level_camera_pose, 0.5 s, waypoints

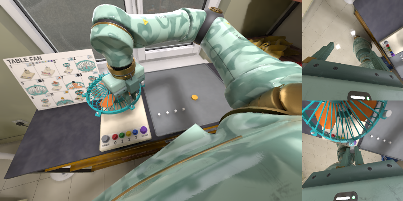R -74 298 221, 0 100 0, 72 0 70, 13. L -474 170 -113, 1 100 0, 64 0 77, 110. Base. Head -34 55. Camera 556, 0 82 58, 100 0 0
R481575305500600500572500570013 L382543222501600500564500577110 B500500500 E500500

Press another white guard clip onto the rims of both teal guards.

R480575304500600499572501569000 L382542222
